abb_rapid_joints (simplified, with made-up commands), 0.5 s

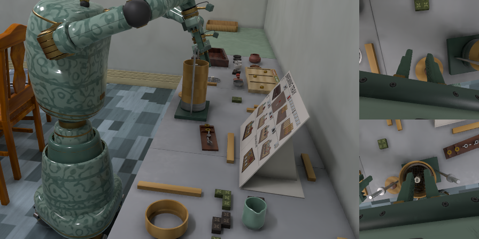R joints 125 4 -91 73 -124 108 35, 586 25 309, 38 0 -92, 0 -100 0, 21. L joints 119 51 -111 98 -111 71 8, 608 261 155, 36 -13 -92, -35 -94 -1, 28. Torso joints 241. Base. Camera 674 -1311 618, -11 89 -44, 99 14 4
T_ROB_R: MoveAbsJ [124.5,3.9,-91.2,73.4,-124.4,108.1,35.1], v10, fine, tool0;
T_ROB_R: g_MoveTo 20.5;
T_ROB_L: MoveAbsJ [118.7,50.6,-111.5,97.6,-110.9,70.5,7.7], v10, fine, tool0;
T_ROB_L: g_MoveTo 27.7;
Set_torso [241.4];
Set_base [0.0,0.0,0.0];

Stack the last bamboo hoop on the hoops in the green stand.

T_ROB_R: MoveAbsJ [125.9,15.6,-92.9,71.2,-121.5,106.2,20.8], v300, fine, tool0;
Set_base [0.0,0.1,0.0];
